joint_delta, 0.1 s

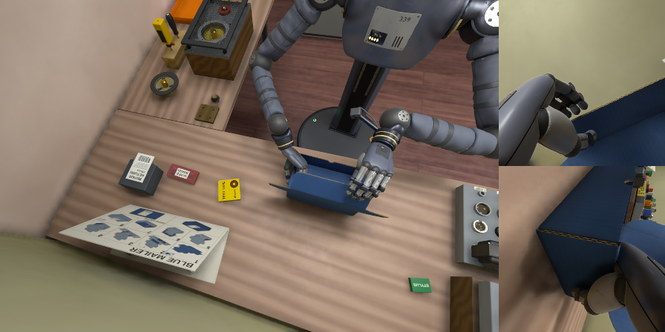R joints 27 36 -43 99 57 -40 -81, 582 -111 34, 76 5 -64, -10 99 -5, 4, tips 14 38 123, 20 56 125, 3 57 124, -12 56 121, -28 56 110. L joints 54 32 -65 118 -18 -71 81, 616 62 274, 77 -17 -62, -64 -8 -77, 33, tips 15 -23 124, 21 -71 125, 4 -71 125, -12 -72 122, -27 -73 109. Torso joints 696. Base. Camera 885 -24 929, -30 -27 -91, -44 89 -11

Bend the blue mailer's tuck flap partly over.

R496496494484506512484496t505528486i500484493m501494497r501496498l500499500 L502504505513510490492505t500502500i500498500m500498500r499498500l500498500 B500500500
